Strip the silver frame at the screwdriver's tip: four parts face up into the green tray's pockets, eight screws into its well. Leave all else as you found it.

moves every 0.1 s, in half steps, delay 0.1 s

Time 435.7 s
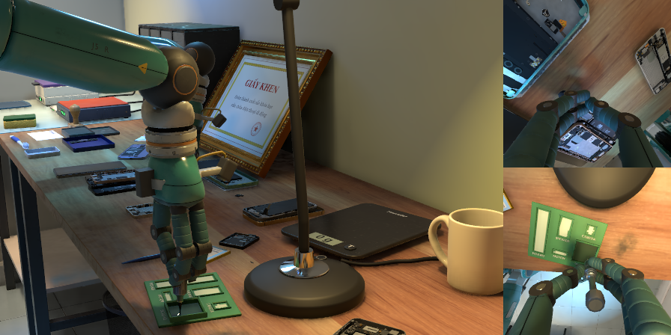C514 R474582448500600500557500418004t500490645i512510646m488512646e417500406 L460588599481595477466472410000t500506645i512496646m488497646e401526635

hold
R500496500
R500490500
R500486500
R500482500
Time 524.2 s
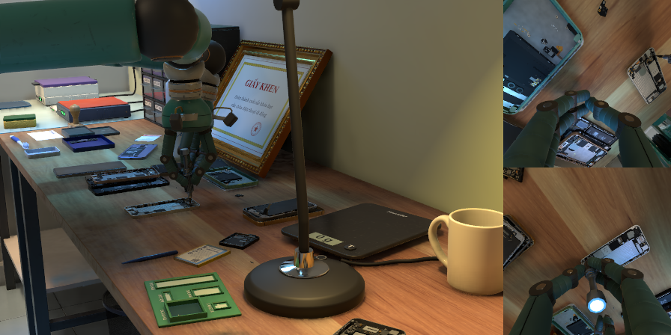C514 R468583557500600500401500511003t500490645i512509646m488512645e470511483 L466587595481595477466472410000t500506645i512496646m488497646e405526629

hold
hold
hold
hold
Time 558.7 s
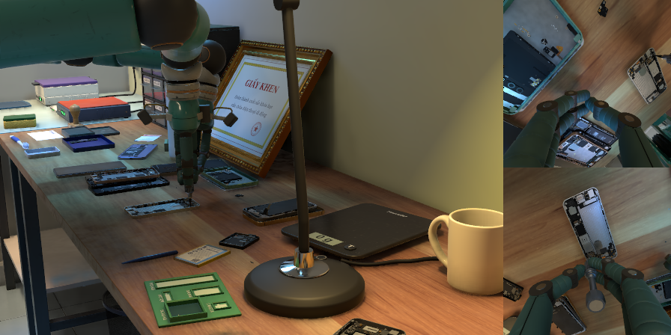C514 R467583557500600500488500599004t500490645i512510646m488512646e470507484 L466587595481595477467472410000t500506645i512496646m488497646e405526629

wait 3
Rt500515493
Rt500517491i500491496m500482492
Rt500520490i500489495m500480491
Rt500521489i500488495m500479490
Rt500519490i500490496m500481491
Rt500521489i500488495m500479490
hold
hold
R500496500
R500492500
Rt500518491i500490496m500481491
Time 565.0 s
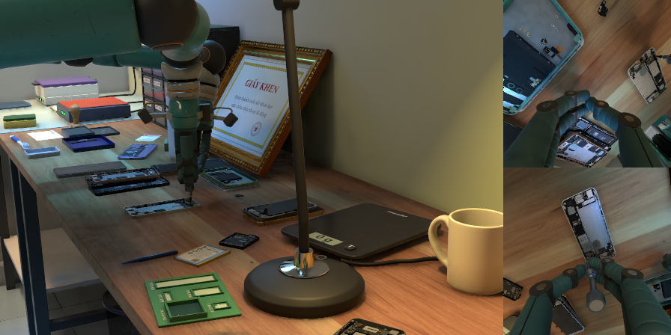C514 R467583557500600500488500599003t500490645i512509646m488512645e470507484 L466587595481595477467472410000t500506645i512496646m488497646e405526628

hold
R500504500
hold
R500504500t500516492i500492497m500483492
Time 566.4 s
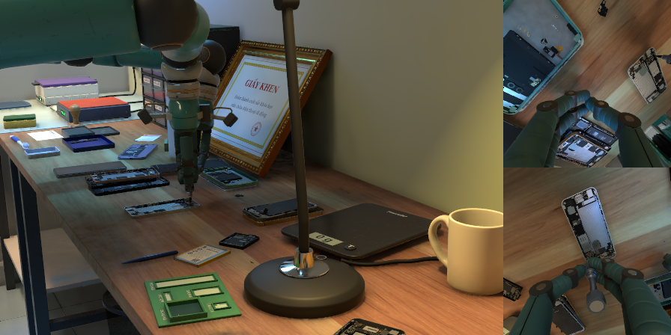C514 R467583557500600500488500599003t500490645i512509646m488512645e470507484 L466587595481595477466472410000t500506645i512496646m488497646e405526628

hold
hold
R500502500
R500498498
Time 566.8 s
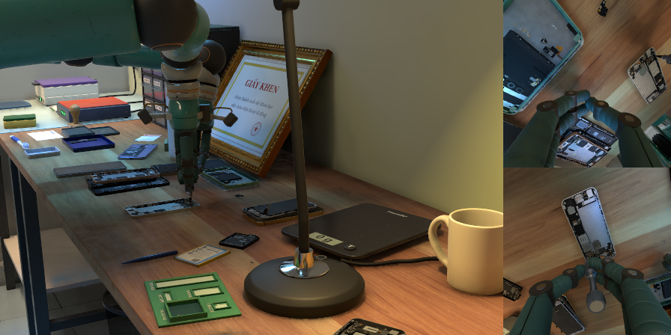C514 R467583557500600500488500599003t500490645i512509646m488512645e470507484 L466587595481595477466472410000t500506645i512496646m488497646e405526628

hold
Rt500519490i500490496m500481491
R500502500t500514493i500494498m500484493
hold
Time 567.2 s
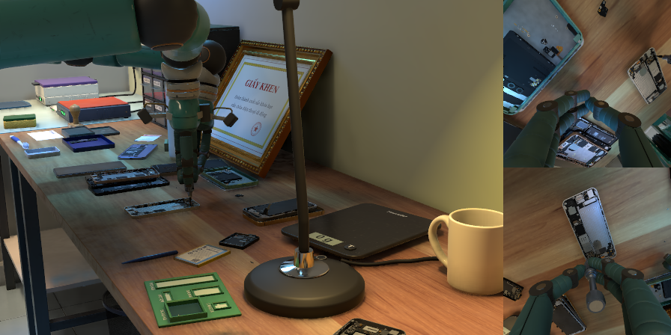C514 R467583557500600500488500599003t500490645i512509646m488512645e470507484 L466587595481595477466472410000t500506645i512496646m488497646e405526628

R500504500
hold
R500504500t500516492i500492497
Rt500518491i500491496m500482492
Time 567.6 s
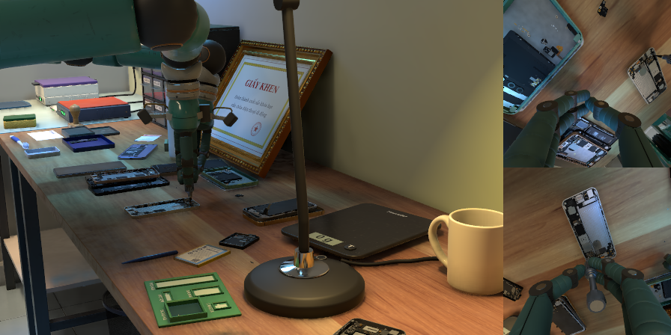C514 R467583557500600500488500599004t500490645i512510646m488512645e470507484 L466587595481595477466472410000t500506645i512496646m488497646e405526629

Rt500520489i500489495m500480490
Rt500521489i500488495m500479490
hold
hold
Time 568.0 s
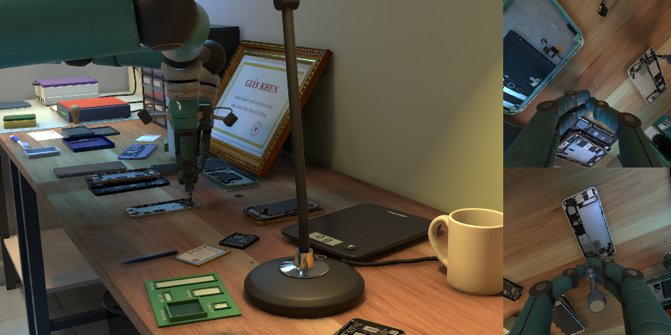C514 R467583557500600500488500599003t500490645i512509646m488512645e470507484 L466587595481595477467472410000t500506645i512496646m488497646e405526629

hold
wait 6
R500504500500472500500
R500504498500440500500
R500504498498418500500e500502500
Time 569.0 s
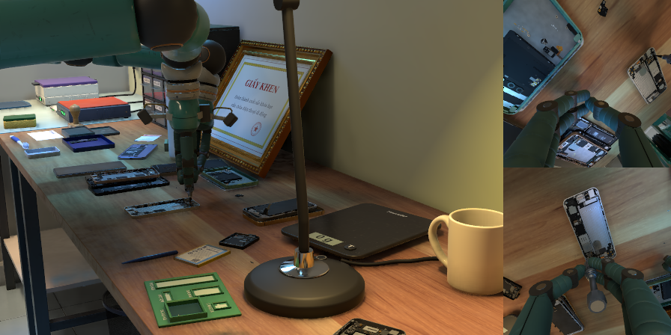C514 R467583557500600500474500597003t500491645i512509646m488512645e470508484 L466587595481595477466472410000t500506645i512496646m488497646e405526628

R502504498498408500500
R502504500498402500500
R502504500500400500500e500502502
R502504500500400500500
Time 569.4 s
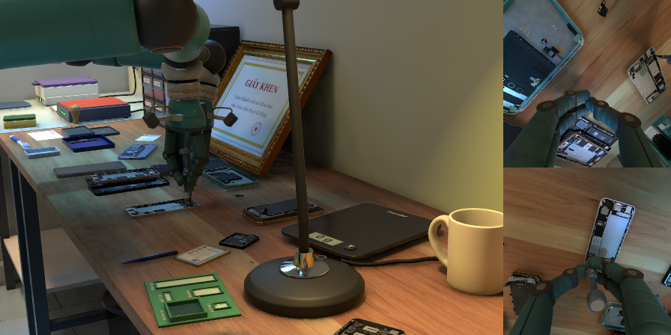C514 R468583557501600500420501560003t500491645i512509646m488512645e470508484 L466587595481595477467472410000t500506645i512496646m488497646e405526628

R502504500498406500500
R500504500498440502500
R500504500500476502500
hold
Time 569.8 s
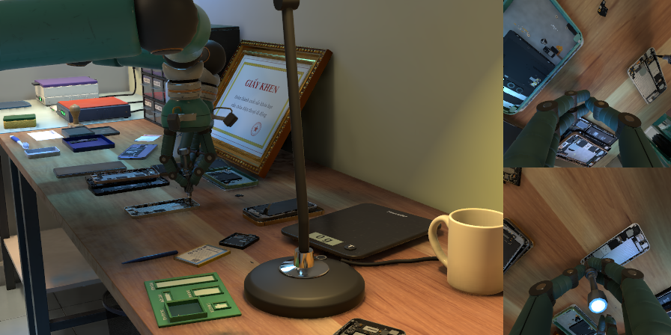C514 R468583557500600500401500511003t500491645i512509646m488512645e470509484 L466587595481595477466472410000t500506645i512496646m488497646e405526629

hold
hold
hold
hold
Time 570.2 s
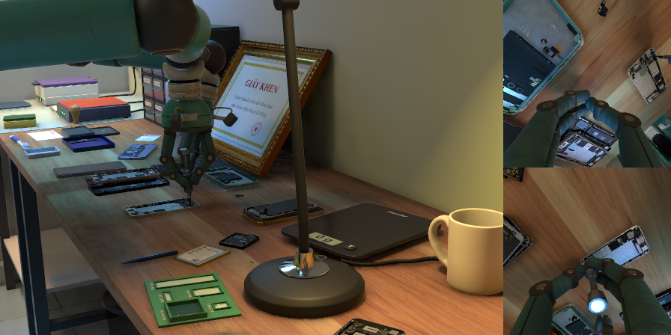C514 R468583557500600500400500510003t500491645i512509646m488512645e470509484 L466587595481595477467472410000t500506645i512496646m488497646e405526629

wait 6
R500504500500496500500
R500504500500472500500
R502504502498444500500e500502502
R502504502498422500500
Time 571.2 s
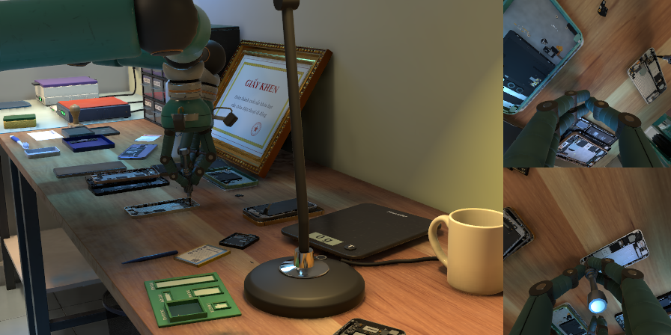C514 R468583557500600500400500496003t500491645i512509646m488512645e470509484 L466587595481595477466472410000t500506645i512496646m488497646e405526629

R502504502500408500500e500502500
R502504502500402500500
R502504502500402500500
R500504502498400500500e500504502
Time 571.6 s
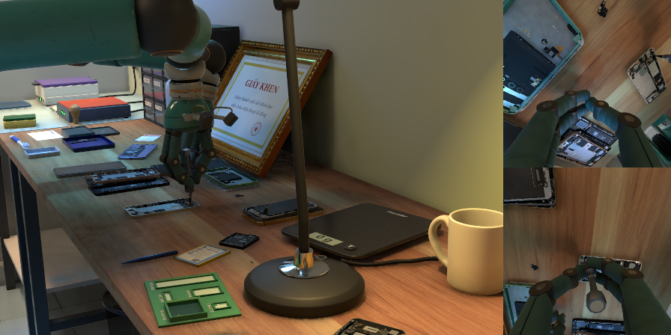C514 R469583557500600500430500429003t500491645i512509646m488512645e470510484 L466587595481595477466472410000t500506645i512496646m488497646e405526628

R500504502498406500500
R500504502500440500500
hold
R500504498500496500500
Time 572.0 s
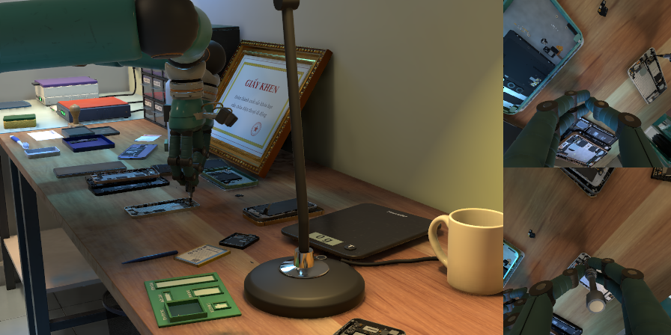C514 R469583558500600500467500406003t500491645i512509646m488512645e470510484 L466587595481595477466472410000t500506645i512496646m488497646e405526629

hold
hold
hold
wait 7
R500504500
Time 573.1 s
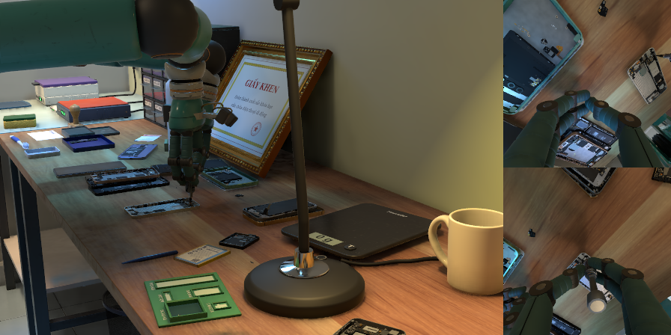C514 R469583558500600500467500406003t500491645i512509646m488512645e470510484 L466587595481595477466472410000t500506645i512496646m488497646e405526629

R500502500
hold
R500500500
R500496500t500519490i500490496m500481491
R500492500t500517492i500491497m500482492
R500488500t500514493i500494498m500484493
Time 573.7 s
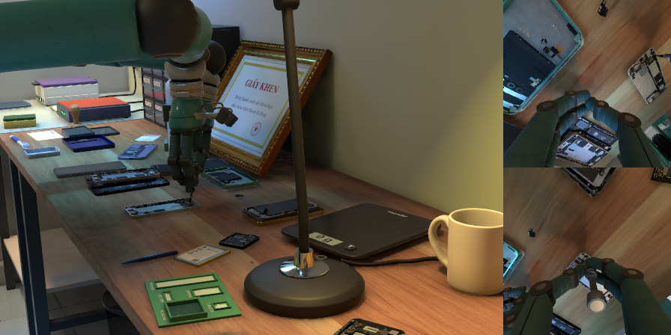C514 R469582557500600500467500406004t500490645i512509646m488512645e470510484 L466587595481595477467472410000t500506645i512496646m488497646e405526629

R500486500500506500500
R500490500500542500500e498484502
R500496498500580500500t500515493
R500500498500598500500
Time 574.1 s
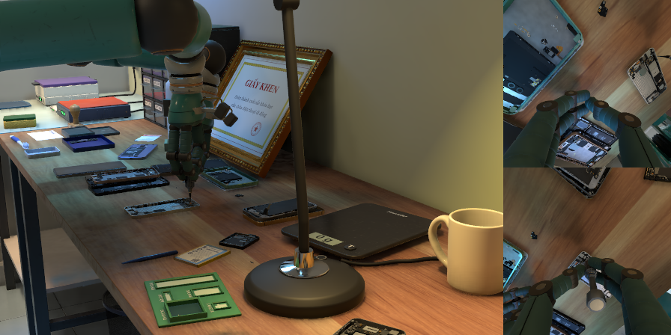C514 R469580557500600500448500414004t500490645i512510646m488512645e470507484 L466587595481595477467472410000t500506645i512496646m488497646e405526628

R499502496500602500500t500517491i500492496m500482492
R500500498500604500500t500519490i500490495m500481491e500494498
R498500498502604500500t500521489i500488495m500479490
R498498498502602500500
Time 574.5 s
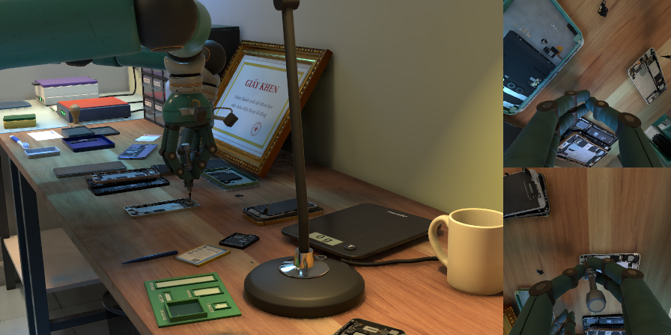C514 R469580557500600500404500473004t500490645i512509646m488512645e470507484 L466588595481595477466472410000t500506645i512496646m488497646e405526629

R498500498500602500500e500496498
R498500498500602500500
R498500500500604500500
R498500500500604500500e499492504
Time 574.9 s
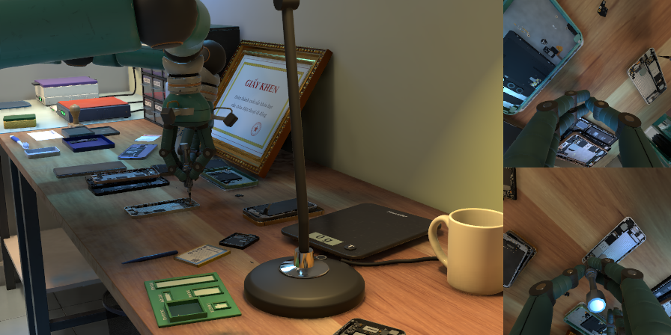C514 R468580557500600500411500546003t500490645i512509646m488512645e470506483 L466587595481595477466472410000t500506645i512496646m488497646e405526629

R496500501500602500500
R496498503502602500500
R496502503502604502500e500498500
R498500502500604502500
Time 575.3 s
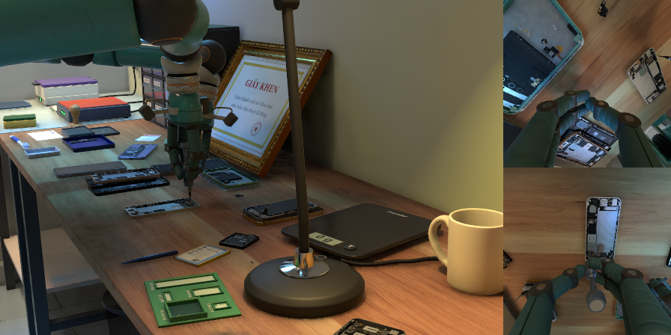C514 R467580557500600500467500595003t500490645i512509646m488512645e470505484 L466587595481595477467472410000t500506645i512496646m488497646e405526628

R500498502500596500500
R500500500500560500500
R500500500500522500500
R500500500500504500500t500519490i500490496m500481491
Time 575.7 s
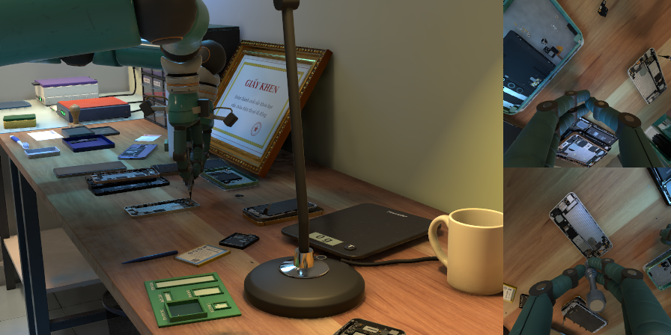C514 R467580557500600500522500598003t500490645i512509646m488512645e470505484 L466587595481595477467472410000t500506645i512496646m488497646e405526628

Rt500515493i500494497m500484493
hold
hold
hold
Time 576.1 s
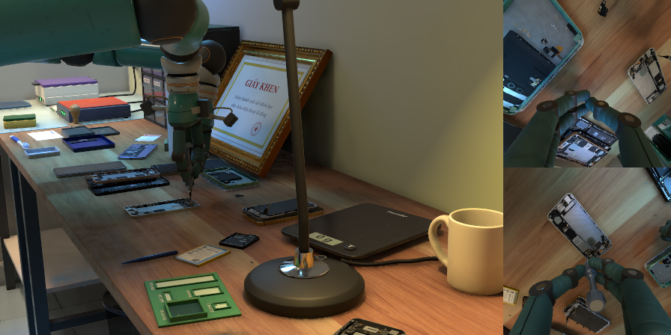C514 R467580557500600500523500597004t500490645i512510646m488512645e470505484 L466587595481595477467472410000t500506645i512496646m488497646e405526628

hold
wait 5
R498500500500544500500e499490504
R498500502500588500500
R501498504500604500500t500516492i500492497
